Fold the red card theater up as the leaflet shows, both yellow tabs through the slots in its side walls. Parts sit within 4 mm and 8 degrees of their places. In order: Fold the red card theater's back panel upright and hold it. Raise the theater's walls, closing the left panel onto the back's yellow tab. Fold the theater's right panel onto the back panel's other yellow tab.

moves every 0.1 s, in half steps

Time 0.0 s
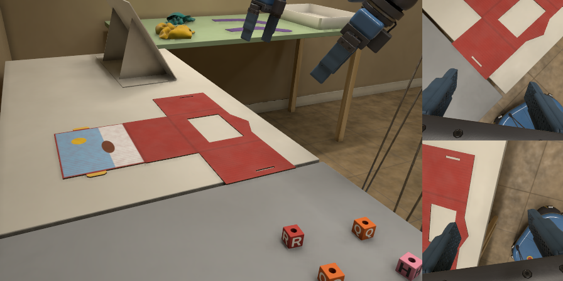C527 R532557526474597499564518574094e625519530 L554550427450584519547508588094e661520425

hold
B502498503
B507492511
B515485522
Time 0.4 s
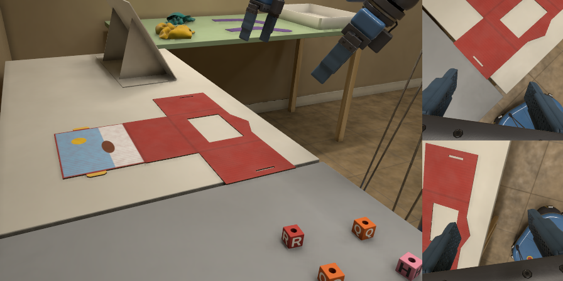C527 R529556525474596499563518576094e623519531 L554550426449584518545508589094e660520426

B523478533
B529472541
B533468547
B535466550
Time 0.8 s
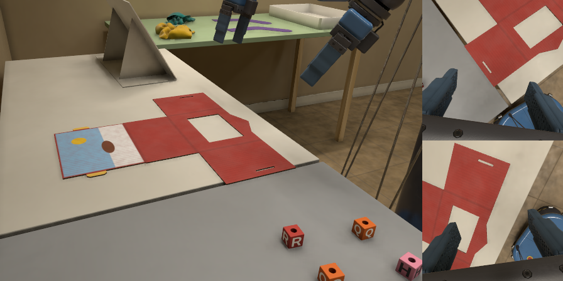C527 R508557517474597495552518583094e603519535 L545550422447584511532508594094e653520435

B535466551
B534468550
B532470547
B528474541
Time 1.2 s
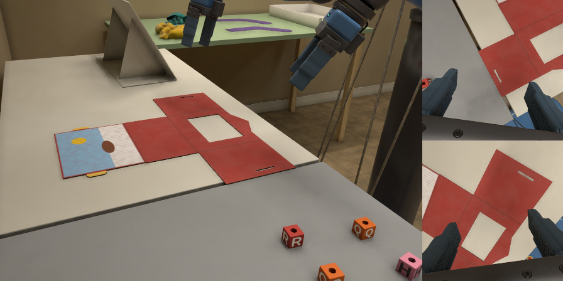C527 R487557504476597491539518590094e577519536 L538550416446584503518508598094e642520446

B522479533
B515485523
B508492512
hold
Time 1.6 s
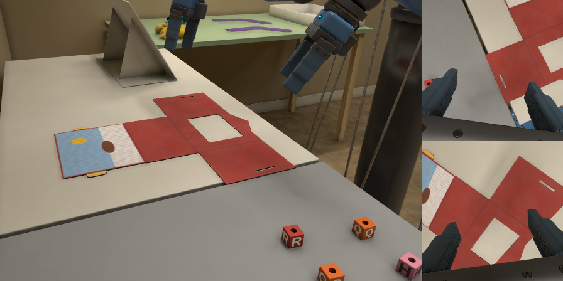C527 R479557498477597490534518592094e565519535 L535551413447585499512508599094e636520450

B499500501
B500499502
B502498503
B503497503
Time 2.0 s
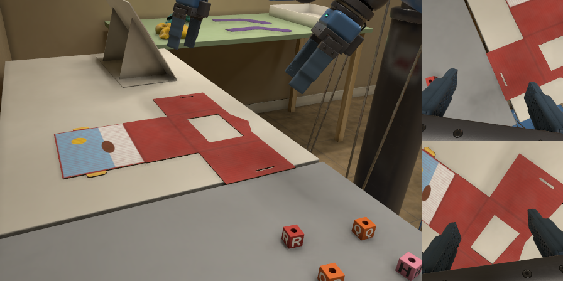C527 R480556497476596489533518593094e565519535 L537550412446584499511508599094e636520450

B504496504
B505495506
B505495507
B504495507
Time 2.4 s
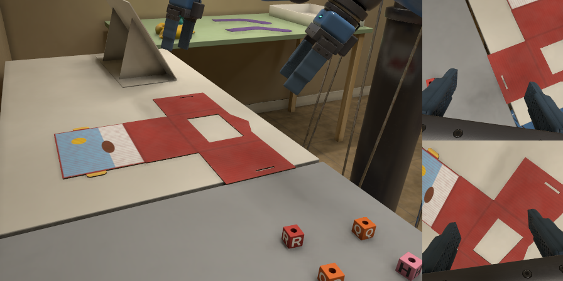C527 R476557495476597489531518593094e561519534 L534550412446584498510508599094e634520451

R503498500 B504495508
B505494509
B506494509
B507494509
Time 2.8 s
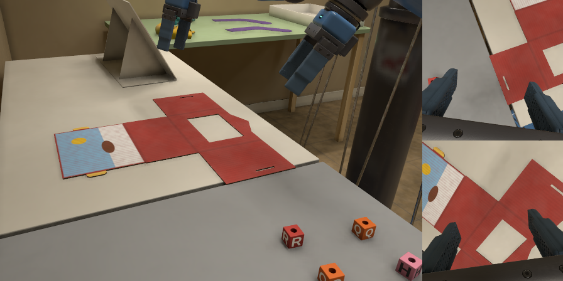C527 R474557493476597488529518594094e557519534 L534550411446584497507508599094e632520452

B507493510
B507492510
B507493511
L502498501 B507493511
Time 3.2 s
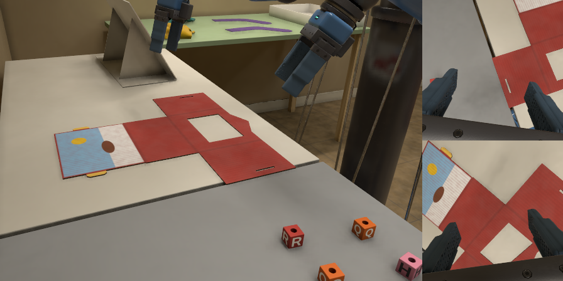C527 R469557489477597488526518595094e552519533 L533550409447584495504508600094e630520454

B507493511
B507492511
B508492511
B508492511
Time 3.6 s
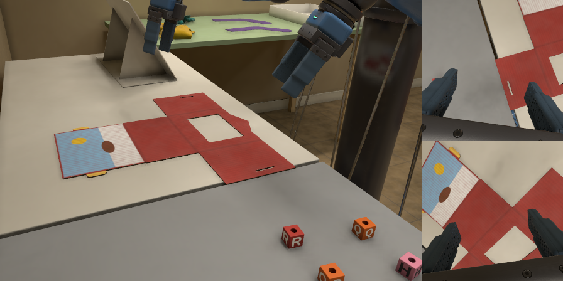C527 R466557485477597487522518596094e546519532 L531550407447584493500508600094e627520455

B507493510
B506493510
B506494510
B507494510
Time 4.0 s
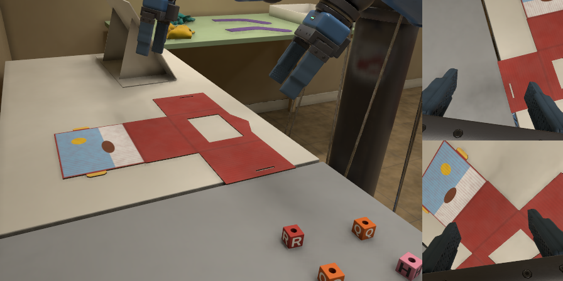C527 R462557481478597486519518596094e541519531 L530550405447584491497508600094e624520457

B506494509
B505494508
B505495508
B505495507
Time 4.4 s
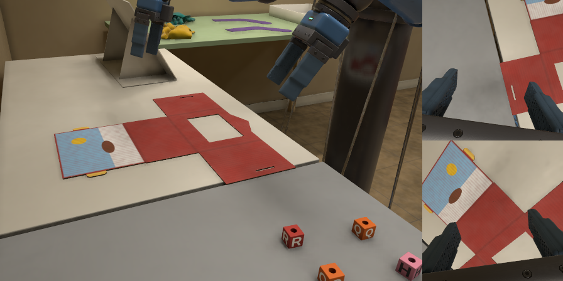C527 R459557478478597486517518597094e537519529 L529550404447584490494508599094e622520458

B504495506
B503496505
B503497504
B503498503
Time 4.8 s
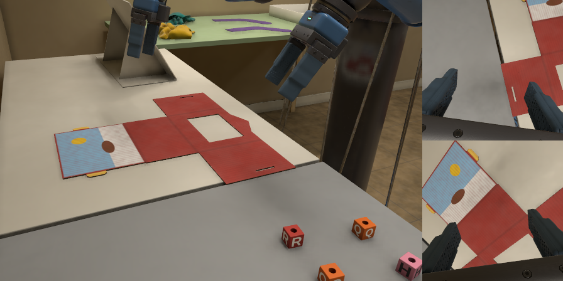C527 R458557476478597485516518597094e535519529 L529550403447584489493508599094e620520458

B502499503
hold
hold
hold
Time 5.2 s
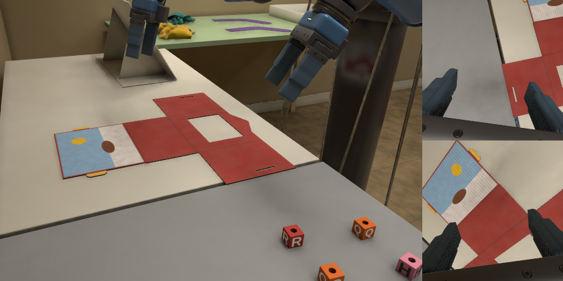C527 R457557475479597485515518597094e534519528 L529550403447584489493508599094e620520458

hold
hold
hold
hold
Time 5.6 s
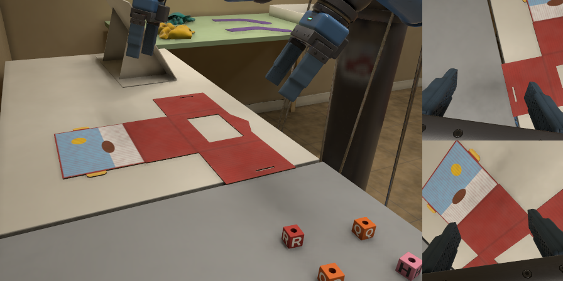C527 R457557476479597485515518597094e534519528 L529550403447584489493508599094e620520458

hold
hold
hold
hold
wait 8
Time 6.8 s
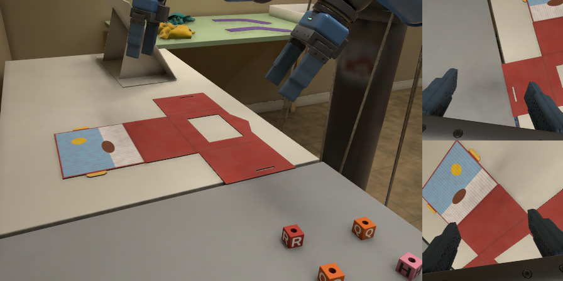C527 R457557475479597485515518597094e534519528 L529550403447584489493508599094e620520458

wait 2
B500500501
B500495510
B501486526
B503478541
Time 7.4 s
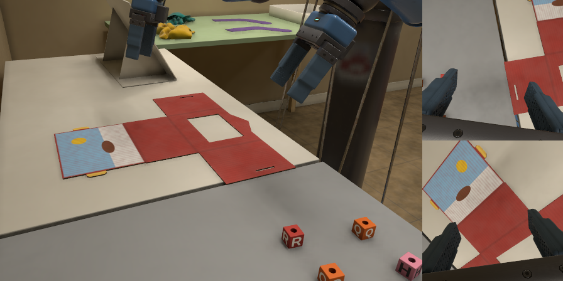C527 R457556470479596484510518598094e531519528 L532550402448584486487508599094e620520461

B504475546
B503478540
B501487524
hold
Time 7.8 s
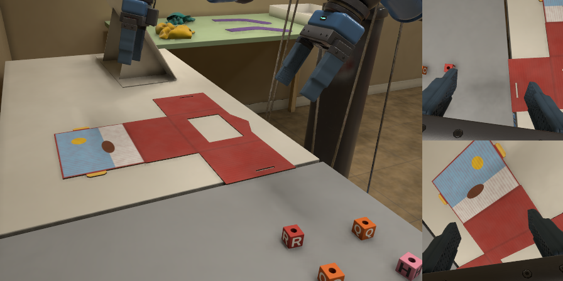C527 R453557463482597482500519598094e522519526 L535550403450585481477509597094e618520471

hold
hold
hold
hold
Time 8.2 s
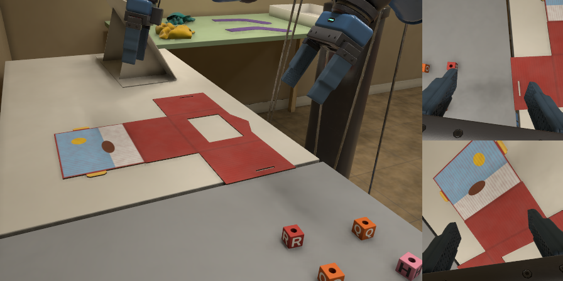C527 R456556462481597482500518598094e523519526 L538550401449584481478508597094e619520470

hold
hold
hold
hold
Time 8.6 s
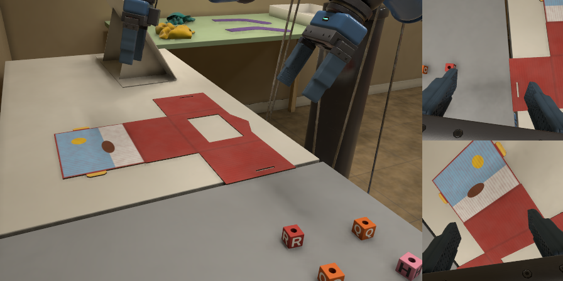C527 R454557463481597482500518598094e523519526 L536550402450584481478508597094e618520470

hold
R502502499 L502504499
R498516501e500516500 L498516501e500516500
R498532501e500534500 L498530501e500534500
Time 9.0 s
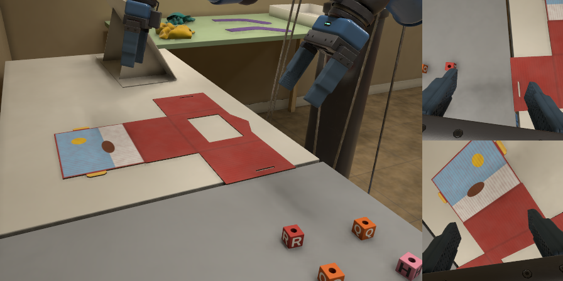C527 R455560462481597482500518598094e523520526 L537553402450584481478508597094e618521470

R498546501e500542500 L498544501e500542500
R500552500e501542502 L500552500e501540502
R502546499e501540502 L502546499e501540502
R502538499e500540500 L503538501e500540500
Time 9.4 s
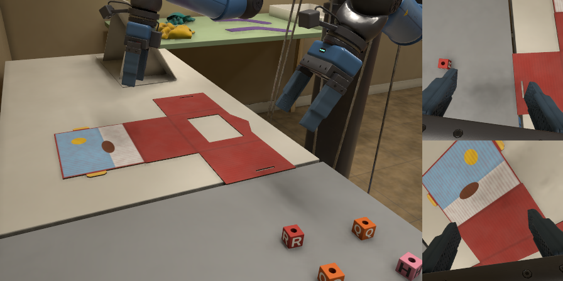C527 R455570462481597482500518598094e523530527 L536564401450584481478508597094e619530470

R500538500e500540500 L501538502e500540500
R499538503e500540500 L498538501e500540500
R498534501e500540500 L498536501e499540498
R500524500e498540497 L500526500e498540497
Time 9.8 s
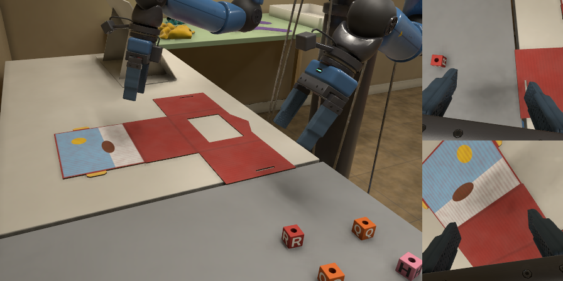C527 R455578463481597482500518598094e523539526 L536572402450584481478508597094e619539470

R502510499
hold
hold
hold
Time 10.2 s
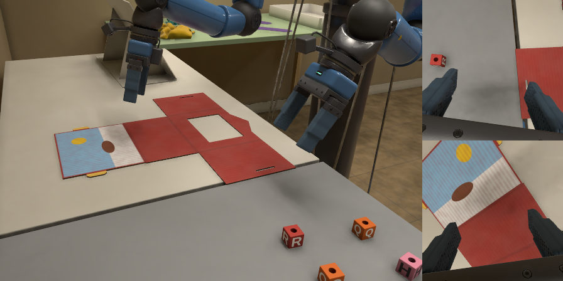C527 R455579462481597482500518598094e523541526 L537572402450584481478508597094e618542470

hold
E498500
E481503
E452508
E423514
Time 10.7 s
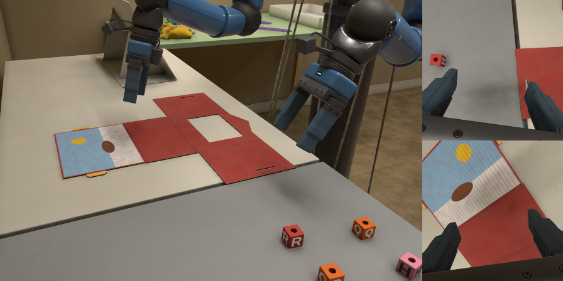C527 R455579462481597482500518598094e523541526 L536572402450584481478508597094e618542470

E406517
E409516
E434511
hold
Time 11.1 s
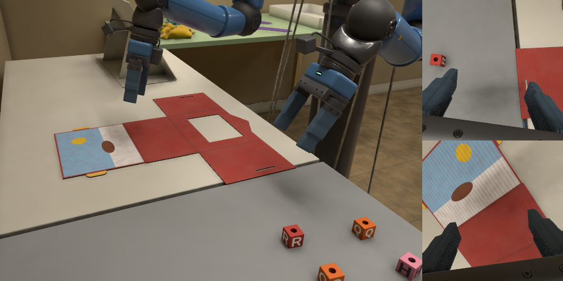C527 R455579462481597482500518598094e523541526 L537572402450584481478508597094e618542470

hold
hold
hold
hold
hold
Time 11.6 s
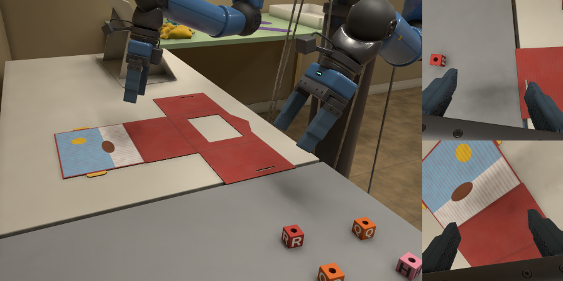C527 R455579462481597482500518598094e523541526 L537572402450584481478508597094e618542470

R498500499500504500500 L499500502498502499500
R495502497497520496500 L491502509493514496500
R489502495494540490500 L481504515485530495500
R482504491492562485500 L471504521479544492500
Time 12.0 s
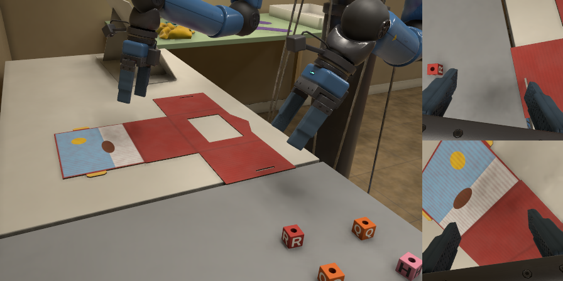C527 R453579462482597483523521595094e521541525 L534573404450584482494517598094e618542470

R477506488489578481500 L464504527476552490500
R475506487489586481500 L461506529471558490500
R475504487491588482500 L460508531470562489500
R477504488493586483500 L461506534470562489500
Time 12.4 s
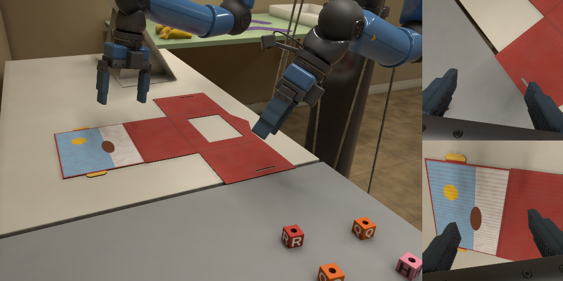C527 R448581459486598487578519559094e515540520 L525575411450585486539536585094e616542467

R477504488493586483500 L461504532471562492500
R475504487492588485500 L460506531471564492500
R475504487494588486500 L459506533471564492500
R475506487496588487500 L459506533470564494500
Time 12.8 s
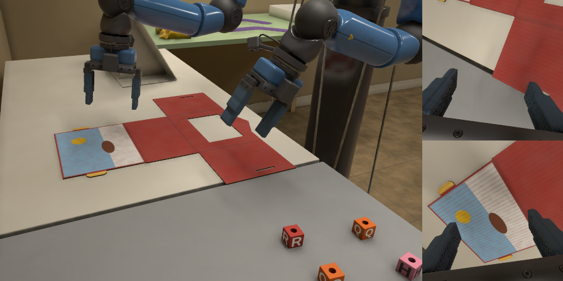C527 R442582456490599490599510496094e508537514 L516576418450586491574548546094e612542464

R477504488496588487500 L460506531470564494500
R477504488496588487500 L460506531470564496500
R475504487497588487500 L461506534470564496500
R475504487498588490500 L459506533470562496500
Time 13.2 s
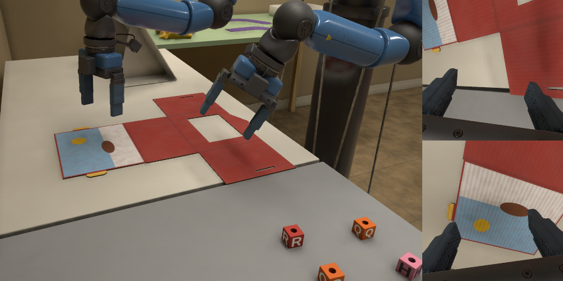C527 R437583453494600493575500434094e502534509 L506577425450586495586550493094e608542462

R477504488500588491500 L460506531470562498500
R477506488500588491500 L460506531470564498500
R477506488500588491500 L461506532470564498500
R478508487502588492500 L460506531469564500500
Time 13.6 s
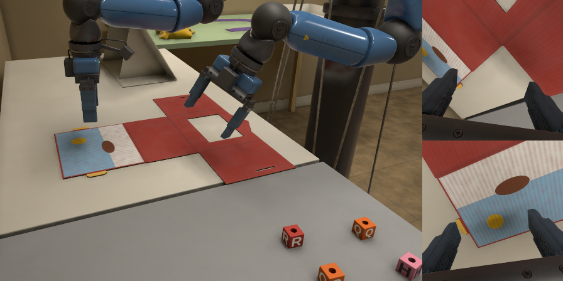C527 R432585450498600497517497401094e495530504 L497579432450587500571541443094e602541460

R478510487502588492500 L460508531470564501500
R479512489503588495500 L461510532470564501500
R480514490504588496500 L461514532470564501500
R480516490504588496500 L462518530470564503500
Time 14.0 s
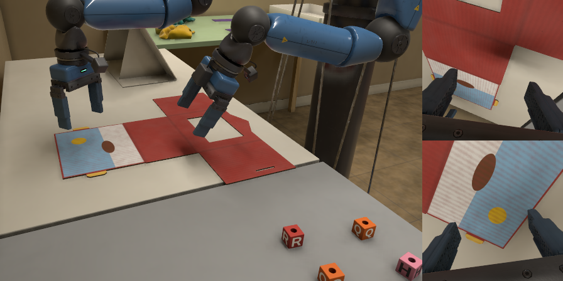C527 R427588448501600500451501413094e488524499 L488582439450587504533523408094e595540459

R480516490504586496500 L465522529471564504500
R483518489504578496500 L469524527474558503500
R485520490505562498500 L470522523476550504500
R486518493503536499500 L477522520482538504500
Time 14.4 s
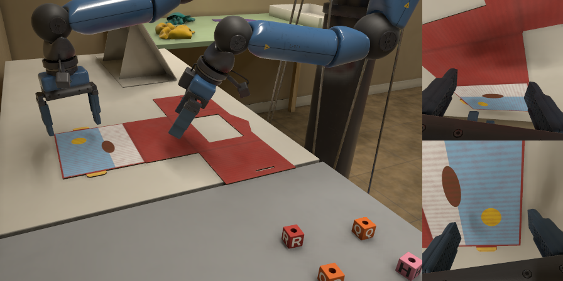C527 R423592446505600503415505447094e481516494 L482587444451587508495506400094e589538459

R489514495 L481520515487526503500
R493510496 L487516512493514501500
R495508497 L491510509
L496506504
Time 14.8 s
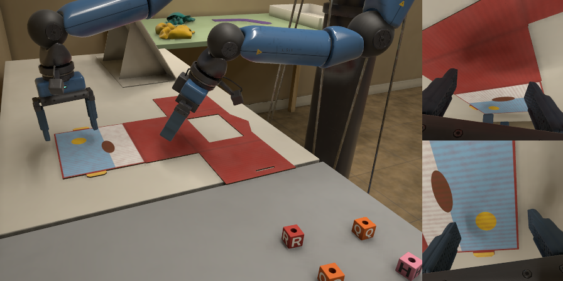C527 R421595445505600502413505452094e478512491 L478591447451587509483500402094e586537459

hold
hold
L500498500
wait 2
R502512501 L502516501
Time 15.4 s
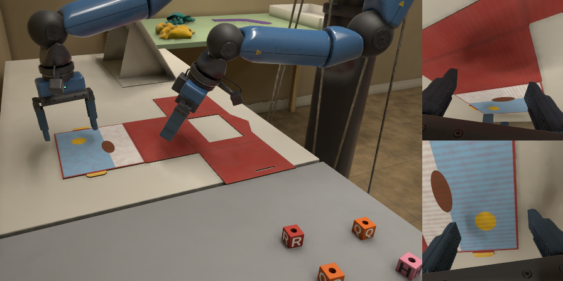C527 R421595445505600502413505452094e478512491 L478591447451587509483500401094e585537459

R503526499 L503532499
R503526499 L501534498
R503520499 L500528500
R502516501 L500522500
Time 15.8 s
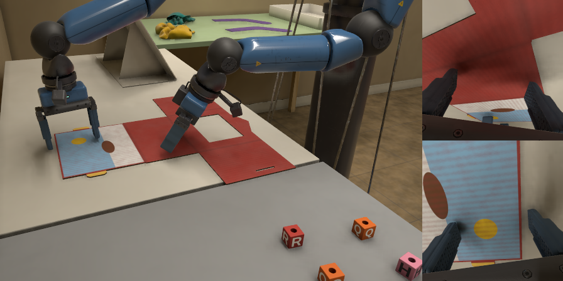C527 R422601445505600502413505452094e476509489 L479598447451587509483500401094e585537459

R504514502 L502516501
R509510504 L500512500
R513508506 L502512501
R514508507
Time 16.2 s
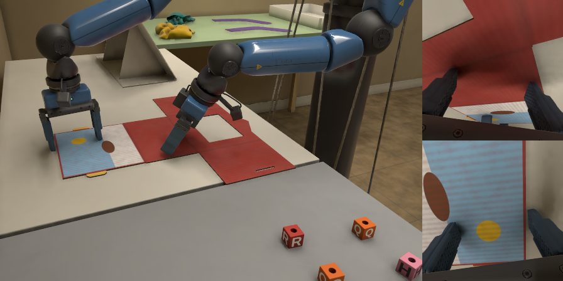C527 R423602445503600502413504452094e477510490 L478600447450586508483500401094e585537459

R516508508 L502514501
R516506508
R517502506
R515496505
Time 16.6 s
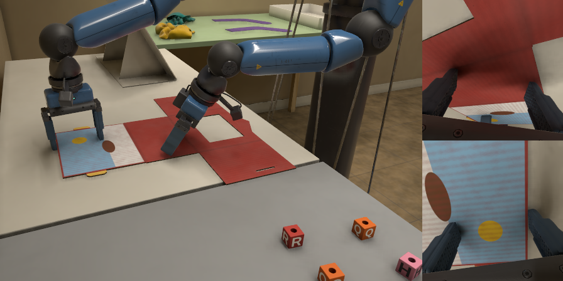C527 R424602446503600501412503452094e480515492 L479600447451587509483500402094e585537459

R513492505
R514492503492500489500
R513494500479504483500
R514494498471510481500
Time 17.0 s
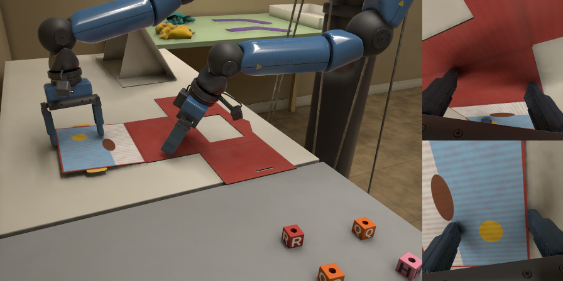C527 R424599446508599490411503455094e481517496 L479600447451587509482500402094e585537459

R515492496473514482500
R514486498480512486500
R514480498486508488500
R515476501489502490500
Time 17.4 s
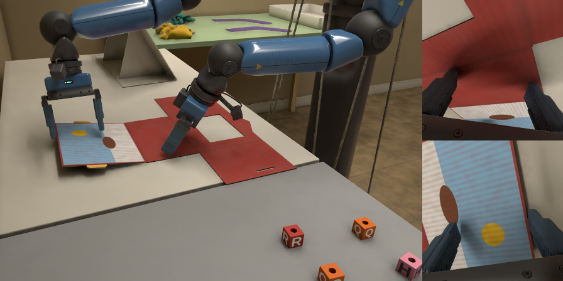C527 R425594445514596474407503463094e482522502 L479600447451587509482500402094e585537459

R516472504490500493500
R520466505487500494500
R521458506484498496500
R529454510483496498500
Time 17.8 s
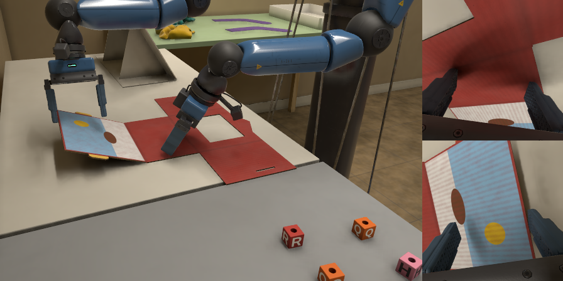C527 R428585446514592464407499462094e487526507 L479600447451587509482500402094e585537459

R533450514482492500500
R538450517481490502500
R544452520482492500500
R546454521484494496500
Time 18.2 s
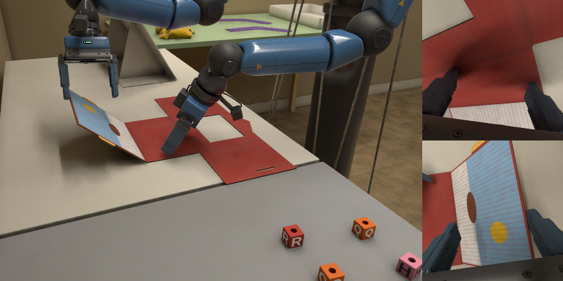C527 R435573450514586452410491458094e496533515 L479600447451586509482500402094e585537459

R548458520486496493460
R548464520488498489460
R546468521490498488460
R542474519494498486500
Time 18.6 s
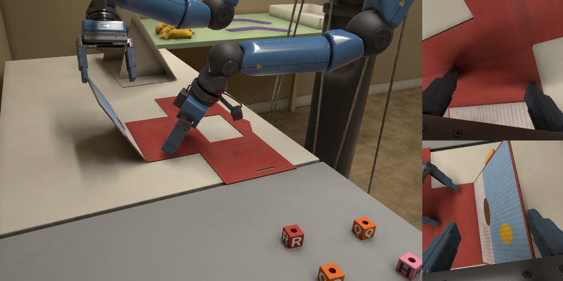C527 R445565455519581444409492458089e503537520 L479600447450586509482500402094e585537459

R538478517495498484500
R530484515496498487460
R523490512496498489460
R513494506498498495460
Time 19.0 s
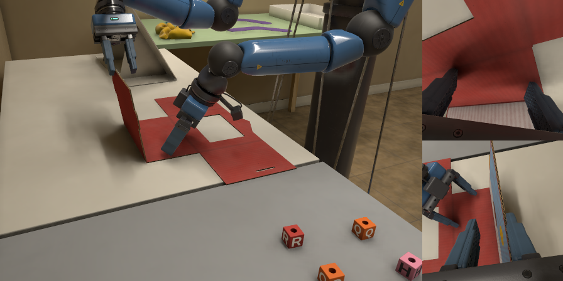C527 R451562458526577442409499458031e506538523 L479600447450586509482500402094e585537459

R505498503499500497462
R502500501
hold
hold
hold
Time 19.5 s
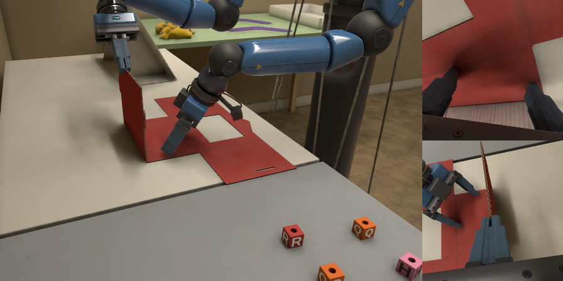C527 R452561458527577442409500458002e506538523 L479600447450586509482500402094e585537459

hold
R496502498500498500500
R494502499
hold
hold
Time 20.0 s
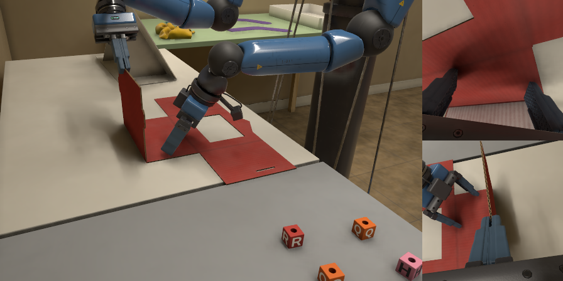C527 R452561458527577442409500458002e506538523 L479600447450586509482500402094e585537459

hold
R496506498 L518496496497504496500
R496510498 L541478489492512494500
R499514502 L568466480479532487500
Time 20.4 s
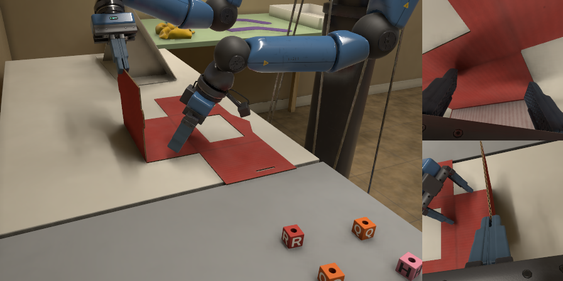C527 R451561458527577442409501458002e505538523 L485596446454588508475496403094e588538459

R501516503 L595470476468552479500
L607480473468562475500
R500518500 L610492473471564472500
L611500471475566470500
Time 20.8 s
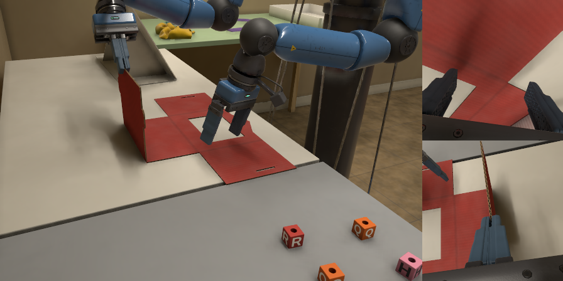C527 R452561458527577442409500458002e506538523 L510593440474597503432484428094e599541461

L609502470478566469500
L596504474482560473500
L581508478488550476500
L560510483493532483500
